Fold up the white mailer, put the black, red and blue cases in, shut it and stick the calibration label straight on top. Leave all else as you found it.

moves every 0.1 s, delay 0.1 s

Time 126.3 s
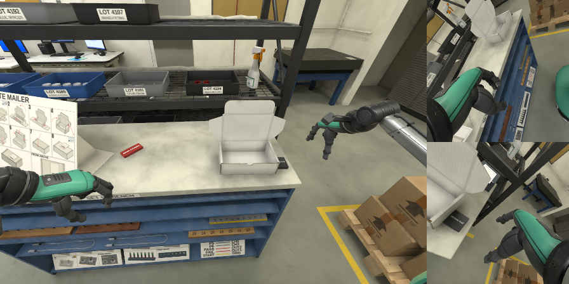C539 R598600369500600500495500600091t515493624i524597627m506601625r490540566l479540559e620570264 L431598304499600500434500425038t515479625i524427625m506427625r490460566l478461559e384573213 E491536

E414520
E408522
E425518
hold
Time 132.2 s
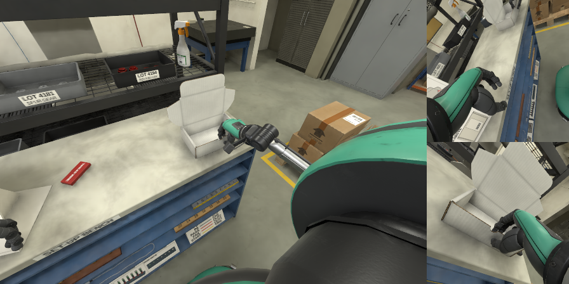C544 R517615371481592533455461581009t515533625i524558626m506557626r490540566l479539560e597591276 L407596268499600500471500404038t515479625i524427625m506427625r490460566l478461559e402571165 E467542

Rt500506499i500494499
Rt500502499i500497499m500498499
Rt501516494i498492496m499492495r500500498l500500499
Rt503530486i496486493m499486491r500500497l500500497
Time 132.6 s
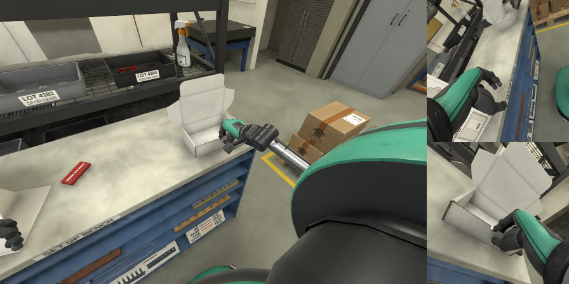C544 R517615371481592533455462581001t515536625i524552626m506552626r490540566l479539560e597591276 L407596268499600500471500404038t515479625i524427625m506427625r490460566l478461559e402571165 E467542

Rt505539479i495482491m498482488r500500497l501500497
Rt506537479r500500497
Rt506536480i495482491m500482488r500500497l501501498
Ri495481490r500500497l500500498
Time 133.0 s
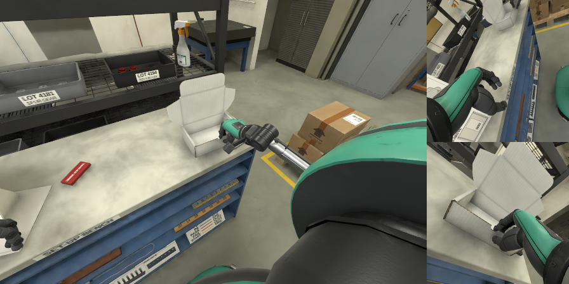C544 R517615371481592533455462581000t515540623i523552625m506552625r490540563l479539557e597591276 L407596268499600500471500404038t515479625i524427625m506427625r490460566l478461559e402571165 E467542

R499499499r500500497l500500498
R493499493t505535480r500500497l500500498
R486499486500499500500
R481500481r500501498l500501498
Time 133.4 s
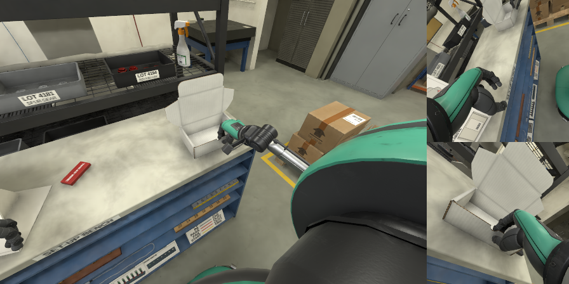C544 R515615370481592533455462581000t516540623i525551625m507552625r490540559l479540554e597591276 L407596268499600500471500404038t515479625i524427625m506427625r490460566l478461559e402571165 E467542

R479500480500498500500
R479500480
R480499480500498500500r499501499l500501499
R480500479
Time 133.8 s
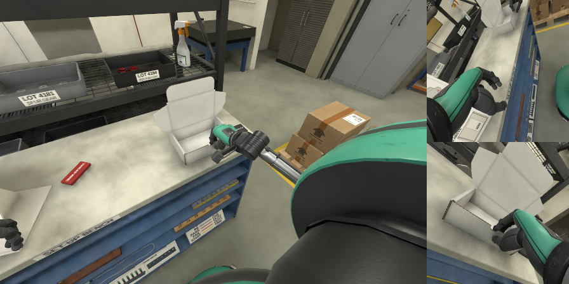C544 R507615362480592533453462580000t516540623i525551625m507552625r490541557l478541552e593595273 L407596268499600500471500404038t515479625i524427625m506427625r490460566l478461559e402571165 E467542

R480500480500498500500
R479499480r500502499
R480499480500498500500
R480500480
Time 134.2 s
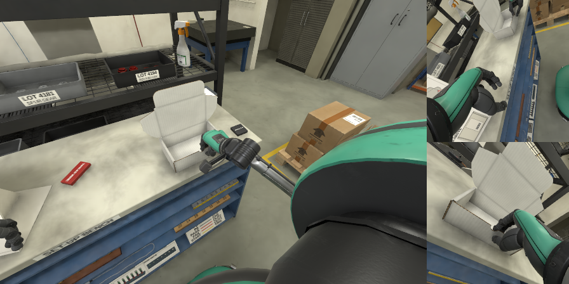C544 R500615355480592532452462579000t516540623i525551625m507552625r490542557l478542551e589598271 L407596268499600500471500404038t515479625i524427625m506427625r490460566l478461559e402571165 E467542

R480500480500498500500e491507495
R480500480e490507495
R480500480500498501500e489507494
R480500480e488507493
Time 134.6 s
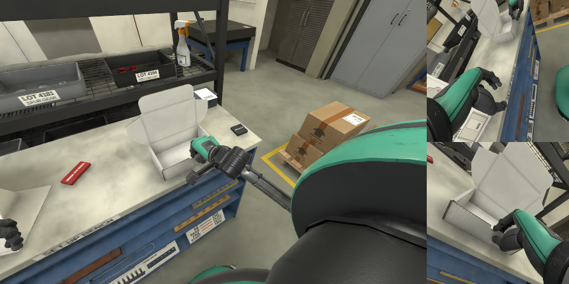C544 R491615346479592532450462578000t516540623i525551625m507552625r490543556l478542551e585601268 L407596268499600500471500404038t515479625i524427625m506427625r490460566l478461559e402571165 E467542

R482499482
R488499488500499500500
hold
hold
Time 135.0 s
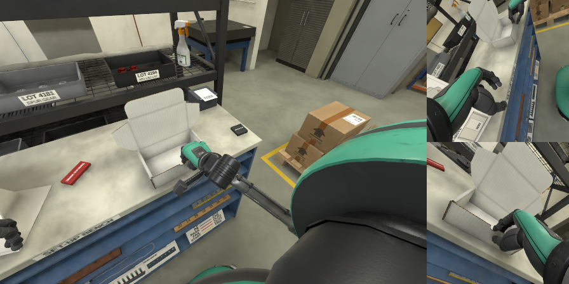C544 R485615340478592532449462577000t516540623i525551625m507552625r490543556l478542551e580604266 L407596268499600500471500404038t515479625i524427625m506427625r490460566l478461559e402571165 E467542

hold
Rt504527487i495486493m498485491
Rt501510496i498495498m499495497
Rt500499500i501500500m500501500
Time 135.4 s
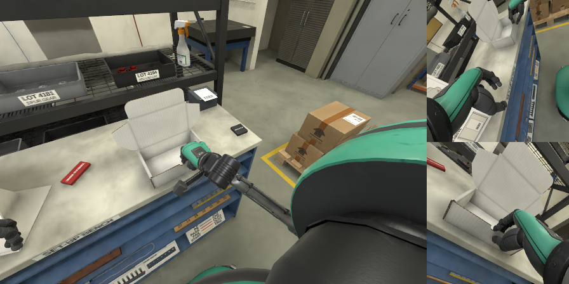C544 R485615340478592531449462577000t515540623i523552625m506552625r490543556l478542551e580604266 L407596268499600500471500404038t515479625i524427625m506427625r490460566l478461559e402571165 E467542

Rt500499500i501500500
Rt500499500i500501500m501502500
Rt500499500i500502500m500502500
Rt500495500i501508500m500507500r500499501l500499501
Rt499488500i500513499m500512500r500500503l500498504
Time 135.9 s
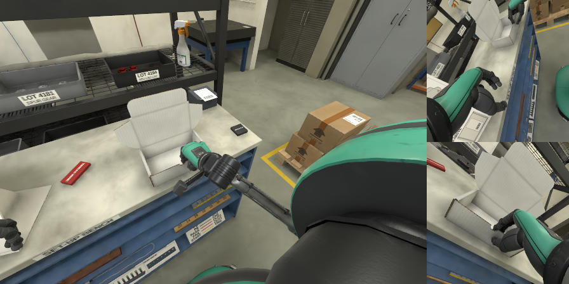C544 R485615340478592531449462577002t516537624i525554626m507554625r490543556l478542551e580604266 L407596268499600500471500404038t515479625i524427625m506427625r490460566l478461559e402571165 E467542

Rt499485500i500516500m500516500r500499504l500499503
Rt500483500i499516500m500517500r500497504l501498503
Rt500490500r500497504l501499504
Ri499505500r500498504
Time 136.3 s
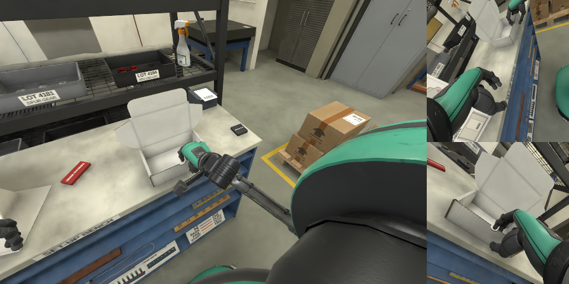C544 R485615340478592531449462577035t515521624i525572626m507572625r490541560l478540555e580604266 L407596268499600500471500404038t515479625i524427625m506427625r490460566l478461559e402571165 E467542

Rr500500502l500501503
Rr500500502l500500502
hold
R500499500r500500502
Rr500501501
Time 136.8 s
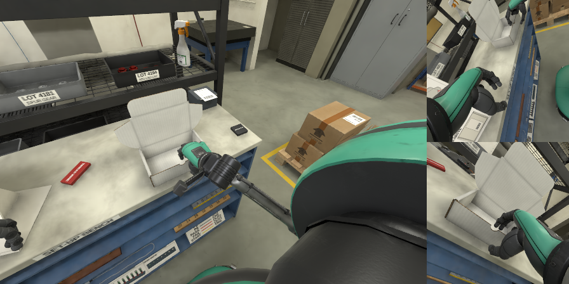C544 R485615340478592531449462577046t515516624i524577625m507577625r490539565l478539559e580604266 L407596268499600500471500404038t515479625i524427625m506427625r490460566l478461559e402571165 E467542

Rr500501501
R500499500
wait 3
R500487499t500495500i500506500m499506500
R500476499501499500500t500489500i500512500m499511500
R500479499t500484500i500516500m500515500
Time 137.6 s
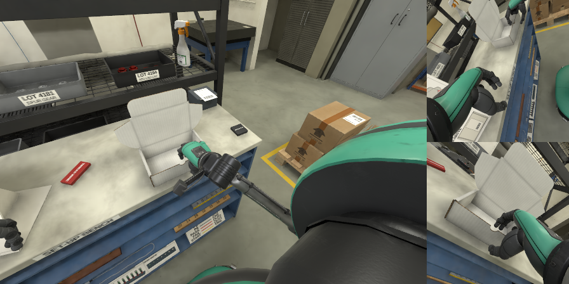C544 R485613340478592531449462577048t515515624i524578626m507579625r490540566l478539560e580604267 L407596268499600500471500404038t515479625i524427625m506427625r490460566l478461559e402571165 E467542

R500491500t500483500i500517500m500517500
Rt500487500
hold
hold
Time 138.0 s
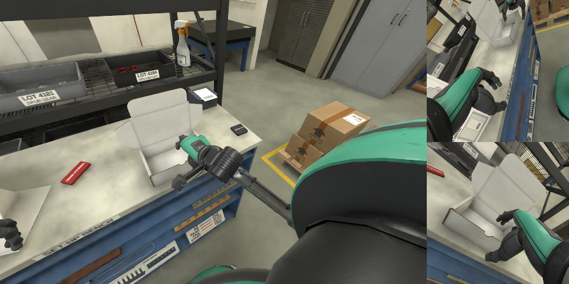C544 R485608340478592532448461576084t515497624i524597626m506597626r490540566l478539560e579604269 L407596268499600500471500404038t515479625i524427625m506427625r490460566l478461559e402571165 E467542

R500501500 L500499500
Re501496499 L500496500e500497500
Re502491497 L500491500e501493500
Re503486494 L500486500e501488500
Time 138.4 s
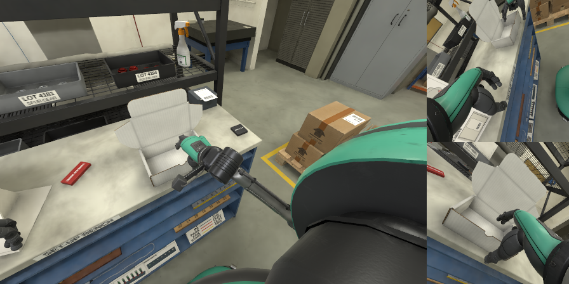C544 R485608340478592532448461576092t515493624i524600626m506600625r490540566l478539560e579604269 L406596268499600500471500404038t515479625i524427625m506427625r490460566l478461559e402572166 E467542

R501501499e503483492 L500484500e501484499
Re503480491 L501482500e501481499
Re503479492 L500480500e501479499
Re502478492 L500479500e501478499
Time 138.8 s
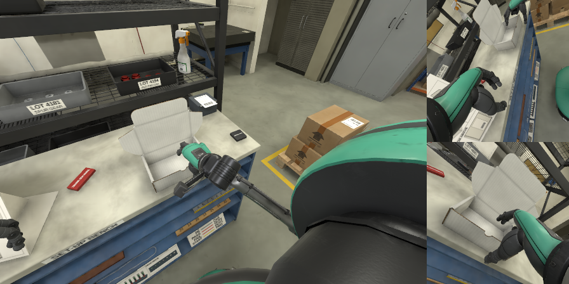C543 R484614341478592532448461576092t515493624i524600626m506600625r490540566l478539560e580604268 L406596270499600500471500404038t515479625i524427625m506427625r490460566l478461559e401572167 E467542

Re501478492 L500480500e501478499
Re501479492 L500481500e501478499
R501500499e501481493 L500483500e500480499
Re500485495 L500486500e500484499
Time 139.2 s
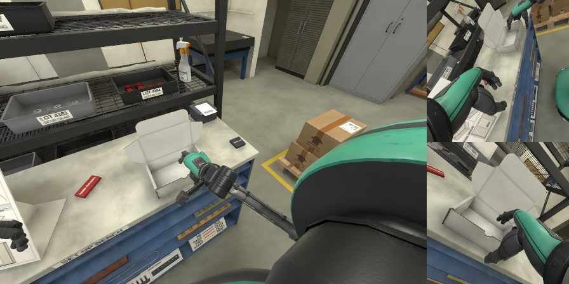C542 R483625343478592532448461576092t515493624i524600626m506600625r490540566l478539560e579606266 L404597271499600500471500404038t515479625i524427625m506427625r490460566l478461559e400573169 E467542

Re500489497 L500489500e500488500
L500493500e500492500
hold
hold
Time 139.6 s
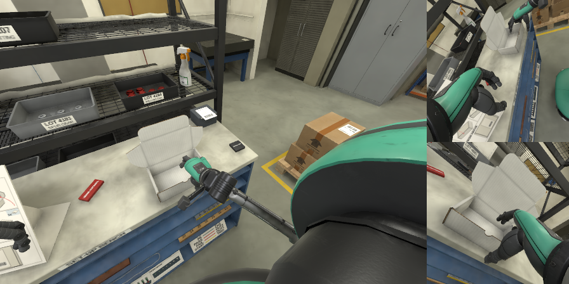C542 R483629344478592532448461576092t515493624i524600626m506600625r490540566l478539560e579605265 L404597272499600500471500404038t515479625i524427625m506427625r490460566l478461559e400572169 E467542

hold
hold
hold
R507482500499499499500
R515468503498499498500
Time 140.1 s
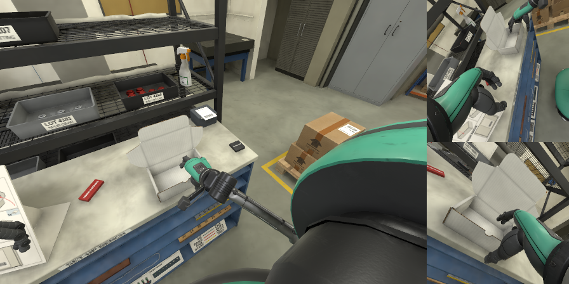C542 R483629344478592532448461576092t515493624i524600626m506600625r490540566l478539560e579605265 L404598272499600500471500404038t515479625i524427625m506427625r490460566l478461559e400572169 E467542

R525472517496499497500
R532488533495500496500
R536498543494500496500
R536501546493500496500
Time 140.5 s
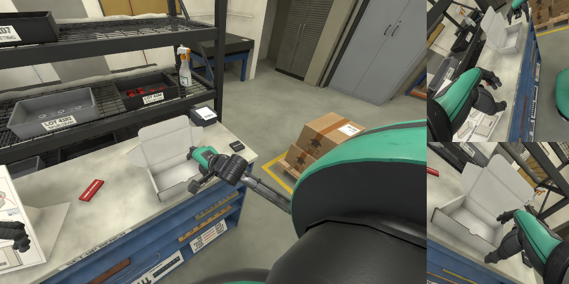C542 R490621347480594528446466577092t515493624i524600626m506600625r490540566l478539560e586600274 L404598272499600500471500404038t515479625i524427625m506427625r490460566l478461559e400572169 E467542

R535501546493500495500
R535500545494500495500
R535500544494500495500
R536501545494500495500
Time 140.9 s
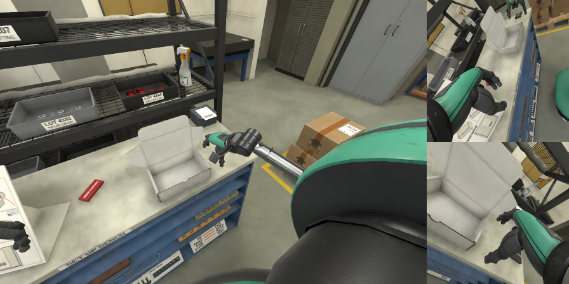C542 R506621367487597518444478579092t515493624i524600626m506600625r490540566l478539560e592592286 L404598272499600500471500404038t515479625i524427625m506427625r490460566l478461559e400572169 E467542

R535501545493500495500
R535501545493500495500
R535501544494500496500
R534501542494500496500
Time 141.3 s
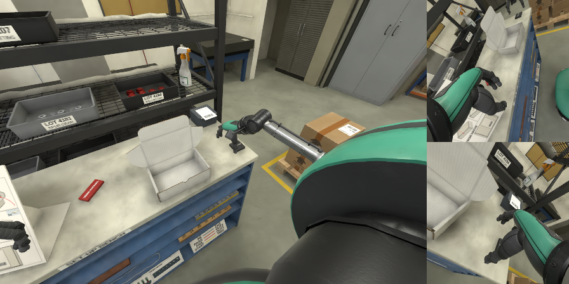C542 R520622384494599509442489581092t515493624i524600626m506600625r490540566l478539560e594584298 L404597272499600500471500404038t515479625i524427625m506427625r490460566l478461559e400572169 E467542

R529501536495500496500
R522500528496500497500
R513500516
R505499506500500499500
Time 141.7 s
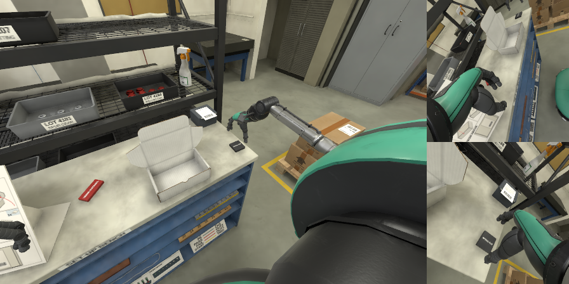C542 R532623399499600501441498581092t515493624i524600626m506600625r490540566l478539560e590579307 L404597272499600500471500404038t515479625i524427625m506427625r490460566l478461559e400572169 E467542

hold
hold
hold
R499511501t500504500i500498500m500497500
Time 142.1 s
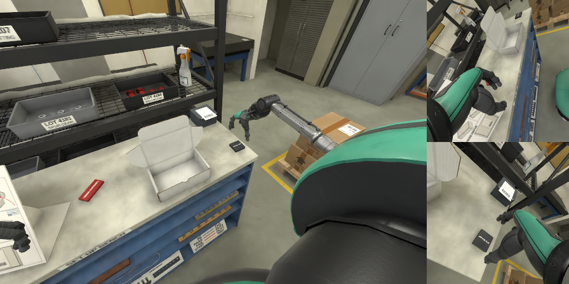C542 R533623400499600501441499581092t515493624i524600626m506600625r490540566l478539560e589579308 L404597272499600500471500404038t515479625i524427625m506427625r490460566l478461559e400572169 E467542

R499524502t500506500i500496500m500495500
R499537502i500496500
R500540502t500501500i500501500m500499500
R499537500t500507501i500497500m500496500r500500499l501500499
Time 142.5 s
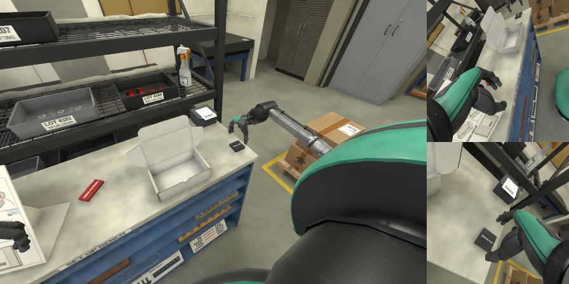C542 R533631401499600501441499581082t515498624i524596626m506596625r490540566l478539560e587581307 L404597272499600500471500404038t515479625i524427625m506427625r490460566l478461559e400572169 E467542

R499528500t500501500i500499500m500499500r499500500l501500500
R500520500t500504500m500499500r500500499
R500516500t500497500i500500499r500500501
R500509499t500498500i500499500
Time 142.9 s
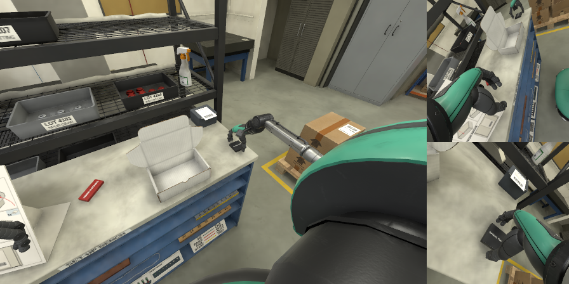C542 R532643402499600501441499581077t515502625i524595626m506594625r490540566l479539559e583585307 L404597272499600500471500404038t515479625i524427625m506427625r490460566l478461559e400572169 E467542

R500504499m500501500
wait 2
Rt500504500i500495500m500494501
Rt500510500i500490500m500489501
Rt500511500i500490500m500488501
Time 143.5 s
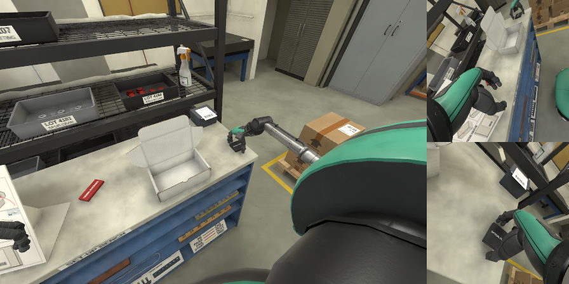C542 R532645402499600502441498581078t515500625i524594626m506593625r490540566l479539560e583586307 L404598272499600500471500404038t515479625i524427625m506427625r490460566l478461559e400572169 E467542

Rt500511500i500490500m500488500
Rt501511500i500496500m500495500
Ri500496500m500495500
R501504500t501499500i500499500m500499500
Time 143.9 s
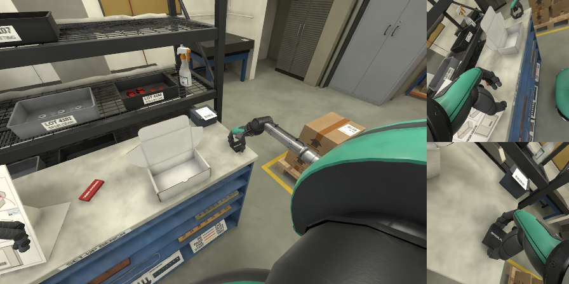C542 R532644402499600502441498581058t514508625i524581626m506581626r490540566l479539560e583586307 L404597272499600500471500404038t515479625i524427625m506427625r490460566l478461559e400572169 E467542

Rt501513499i499491499m500492498r500500498l500501499
Rt502530495i498484497m500485496r500500497l500500497
Rt503542490i498478496m500481495r500500497
R501497500t503539490i498481496m500484495r500500497l501500497
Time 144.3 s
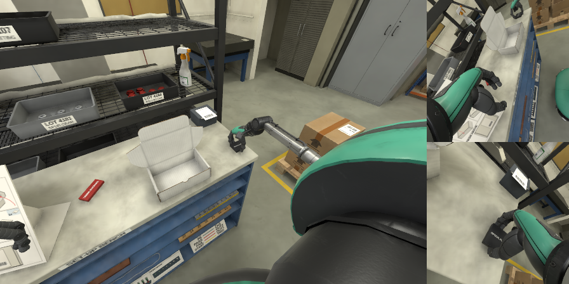C542 R532644402499600501441499581052t515510624i524579625m506578625r490540564l479539558e583586307 L404597272499600500471500404038t515479625i524427625m506427625r490460566l478461559e400572169 E467542

R501486500i498480496m500483495r500500497
R501469501t503534493i499482497m499484496r500500497l501501498
R501454500t502529495i499485498m499486497r500500497l500500498
R495449495t502523497i499488499m500489498l500500498
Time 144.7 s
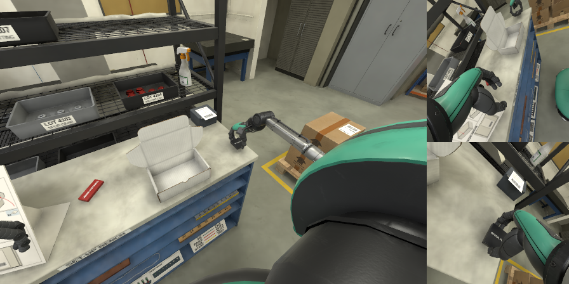C542 R533637401499600501441499581052t515511624i524579625m506578625r490540561l479540555e585584306 L404597272499600500471500404038t515479625i524427625m506427625r490460566l478461559e400572169 E467542

R486453488t501518498i499490499m500492499r500501497l500500498
R475467480t501514499i499492499m500493499l500501498
R465484473499499500500t501512499i499493499m500494499
R458498468t501514499i499492499r500501499l500501499
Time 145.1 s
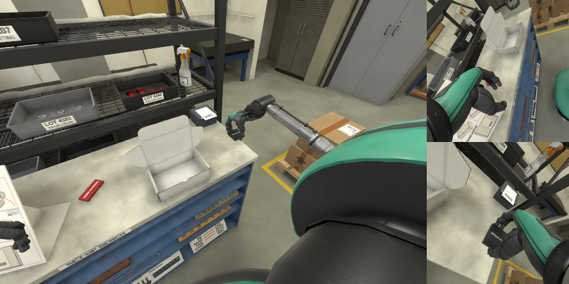C542 R526621396500600501441499581053t514510624i524579626m506578626r490541558l479540552e589580307 L404597272499600500471500404038t515479625i524427625m506427625r490460566l478461559e399572169 E467542

R456502466t501520498i499490499m500491498l500501499
R456502467500499500500t502523497i499489498m499490497r499501499
R456501466i499488498r499501499
R456501467500498501500r500501499l500501500
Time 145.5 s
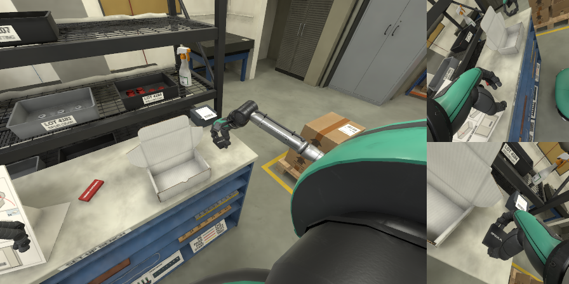C542 R509622383500600501440499580053t514510624i524578625m506577625r490542557l478541551e586584306 L404597272499600500471500404038t515479625i524427625m506427625r490460566l478461559e400572169 E467542

R456501466r500501499
R457502467
R457501467
R461501470500499500500
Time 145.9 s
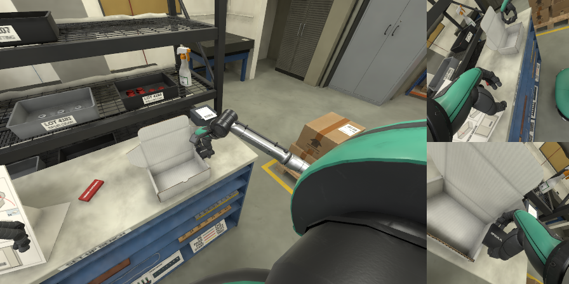C542 R491622369499600501439499579052t515510624i524578625m506577625r490543556l478542551e579590305 L404597272499600500471500404038t515479625i524427625m506427625r490460566l478461559e400572169 E467542

R467500475
R478501483
R490500492
hold
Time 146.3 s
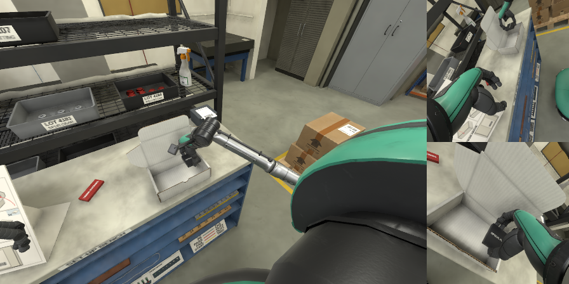C542 R480623361499600501439499579052t515510624i524578625m506577625r490543556l478542551e571594304 L404597272499600500471500404038t515479625i524427625m506427625r490460566l478461559e400572169 E467542

hold
hold
R501513500
R501527500
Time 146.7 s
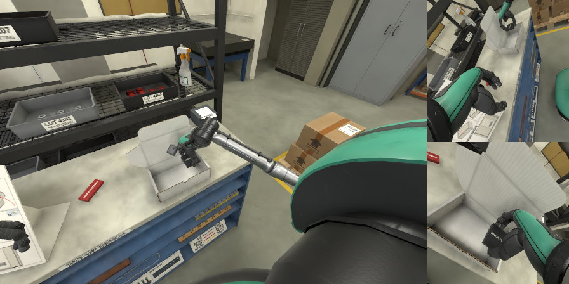C542 R480623360499600501439499579052t515510624i524578625m506577625r490543556l478542551e570594304 L404597272499600500471500404038t515479625i524427625m506427625r490460566l478461559e399572169 E467542

R501539499
R501539500
R501533499
R500522500
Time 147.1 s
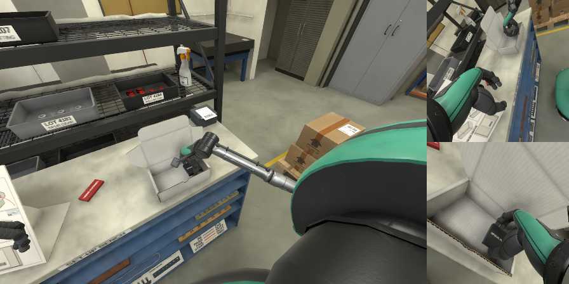C542 R480638360499600501439499579052t515510624i524578625m506577625r490543556l478542551e570597301 L404597272499600500471500404038t515479625i524427625m506427625r490460566l478461559e400572169 E467542

R500514500
R500511500
R500507500
Rt501522497i499489499m500491498
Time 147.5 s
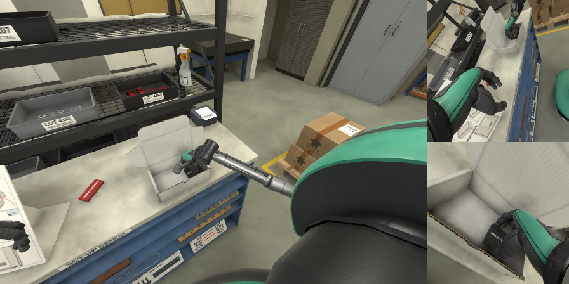C542 R480644360499600501439499579052t515510624i524578625m506577625r490543556l478542551e570598299 L404597272499600500471500404038t515479625i524427625m506427625r490460566l478461559e400572169 E467542

hold
hold
Rt500517498i500492499m500493499 L500507512500493500500t500503500i500498500m500498500
Rt500506500i500497500m500498500 L500516524500485500500t500508500i500492500m500492500
R500500501t500499500i500501500m500501500 L501525536500478500500t500513500i500487500m500487500e498518526
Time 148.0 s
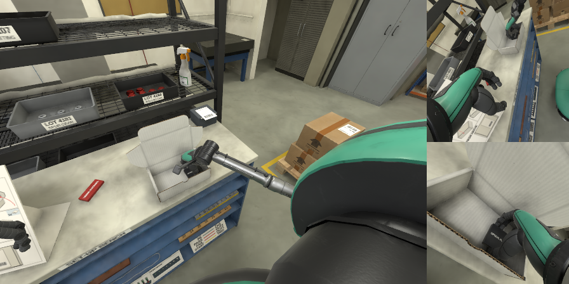C542 R480644361499600501439498579053t514510624i524578626m506577625r490543556l478542551e570598299 L404598273499600500474500403038t515480625i524426625m506426625r490460566l478461559e399572170 E467542

R499500501t500499500 L501530543500473500500t500515500i500485500m500485500e505532537
R499499502t501499500i500502500m500502500 L502532548501470500500e512540545
R499498502t500498500i500503500m500503500 L502532550501468500500
R499496502t500495500i500508500m500507500r500499501l500499501 L501529552501468501500
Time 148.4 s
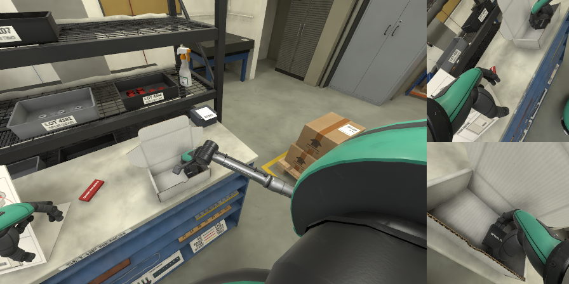C542 R480644361499600501439499579056t514507624i524579626m506579625r490543556l478542551e570598299 L404608286500600499503499400067t515494625i524412625m506412626r490460566l478461559e400583184 E467542

R500492501t500494500i500509500m500509500r500497503l500500503 L498524554501468501500
R501483500t501497500r500498506l500499504 L493515555501468501500
R501474499t501501500m500504500l501498506 L489506557501468501500
R501461498r500500503 L485500558501468501500
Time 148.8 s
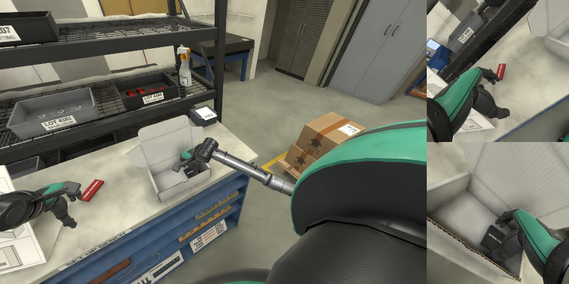C542 R479641361499600501439499579070t514502624i524588626m506587625r490540558l478542553e570598300 L404619307500600499545499411073t515497625i524409625m506409625r490460566l478461559e409595207 E467542

R504454498500499500500r500500502l500500502 L482500556501468501500
R515455502500494500500t500501500r500500502l500500502 L475503550500468501500
R528464506499489499500r500500502 L468506543500469502500e508472556
R542479511499483499500r500500502l501499502 L467507532501474502500e503470545
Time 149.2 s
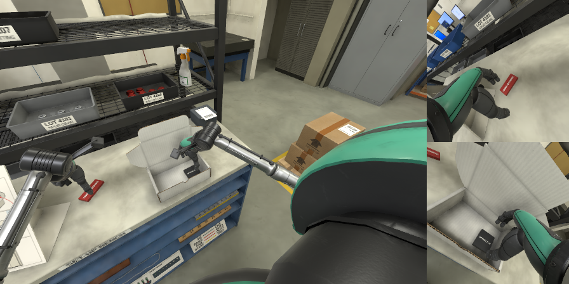C542 R482624360499600502436498577070t515504624i524589626m506589625r490540563l478540558e573594303 L395620331501600500582499443073t515497625i524409625m506409625r490460566l478461559e418592234 E467542

R550491514499480500500r500500502 L471505523501480502500e504474534
R553497515499478500500 L484503512501488501500
R554498514500478500500
R553498515500478500500 L499500500
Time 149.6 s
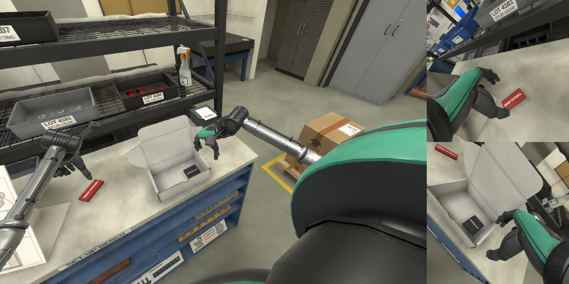C542 R500619365500600501419499558070t515504624i524589626m506589625r490540566l479539560e589583304 L384623341499600500595500468073t515497625i524409625m506409625r490460566l478461559e419582248 E467542

R553498515500479500500e522477495
R552498515499479500500e514485496
R550498514499479500500
R543499512499482499500
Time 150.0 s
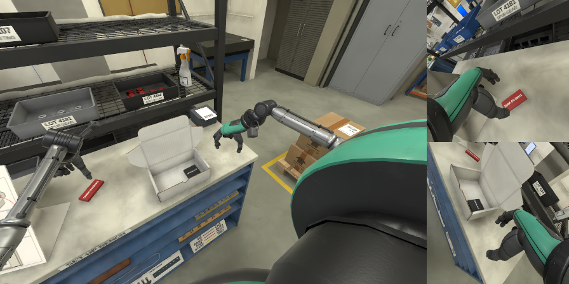C542 R521618371499600501405499531070t515504624i524589626m506589625r490540566l479539560e599573302 L384623342499600500595501469073t515497625i524409625m506409625r490460566l478461559e419582249 E467542

R533498510500486499500
R519499505500492499500
hold
hold
